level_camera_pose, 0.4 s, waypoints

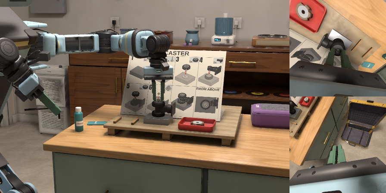R -250 283 1065, 61 77 18, 28 0 -96, 4. L 51 351 1506, 1 100 -1, -100 1 -4, 20. Base. Camera 1154, 0 23 97, 100 1 0
R437571516561577518528500404004 L513588627501600499400501496020 B500500500

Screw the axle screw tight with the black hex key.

R437570516561577518528500404000 L513588627500600499447499415020
